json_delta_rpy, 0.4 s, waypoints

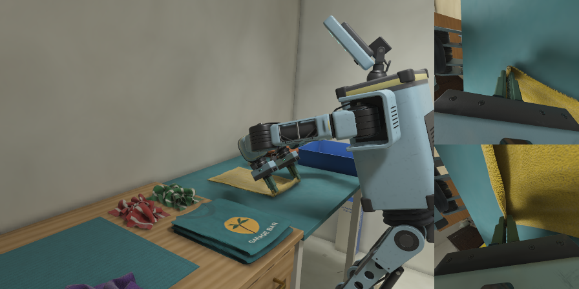R 411 -108 834, -60 -1 -80, 80 0 -60, 5. L 409 121 835, -59 0 -80, 80 1 -59, 5. Base. Camera -260 1378 1381, 60 -76 -24, -78 -63 2

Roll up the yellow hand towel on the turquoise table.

{"right": {"position": {"x": 4.9, "y": 0.0, "z": -2.5}, "rotation": {"roll": -0.1, "pitch": 13.1, "yaw": 0.0}, "grip": 0.00}, "left": {"position": {"x": 5.6, "y": -0.1, "z": -3.3}, "rotation": {"roll": 0.1, "pitch": 13.4, "yaw": 0.0}}, "base": {"forward": 0.1, "left": -0.1, "turn_left": 0.0}}
